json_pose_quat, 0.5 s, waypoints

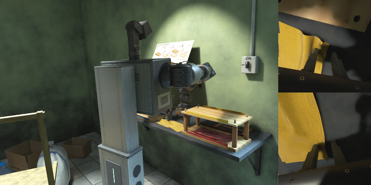R 540 -63 813, -1 0 -100, 96 -26 -1, 32. L 589 115 814, 0 0 -100, 96 -27 0, 32. Base. Camera -794 -692 1368, 77 61 -19, 61 -79 -6
{"right": {"position": [0.540, -0.063, 0.813], "rotation": [0.002, -0.795, -0.606, 0.002], "gripper": 0.032}, "left": {"position": [0.589, 0.115, 0.814], "rotation": [0.001, -0.796, -0.606, 0.001], "gripper": 0.032}, "base": [0.000, 0.000, 0.000]}

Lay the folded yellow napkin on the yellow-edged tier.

{"right": {"position": [0.536, -0.062, 0.812], "rotation": [0.001, -0.795, -0.607, 0.002], "gripper": 0.022}, "left": {"position": [0.585, 0.116, 0.812], "gripper": 0.022}}
